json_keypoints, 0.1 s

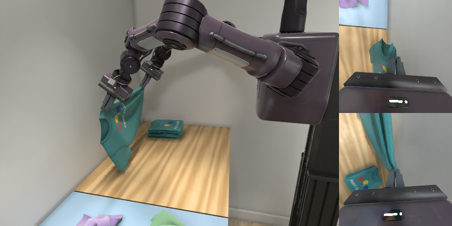R 709 -206 353, 57 5 -82, 82 7 57, 3. L 676 182 353, 57 5 -82, 82 7 57, 4. Base. Camera 165 847 610, 33 -88 -34, -94 -34 -3
{"right": {"points": [640.7, -211.8, 451.5, 699.4, -206.7, 346.3, 718.5, -205.0, 359.7]}, "left": {"points": [607.3, 175.5, 451.0, 685.3, 182.4, 359.4, 665.9, 180.8, 345.8]}, "base": [0.0, 0.0, 0.000]}

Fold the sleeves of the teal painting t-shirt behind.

{"right": {"points": [625.0, -212.9, 441.1, 685.1, -207.6, 336.9, 701.4, -206.2, 348.3]}, "left": {"points": [591.4, 173.9, 440.6, 667.9, 180.7, 347.8, 651.6, 179.3, 336.4]}}
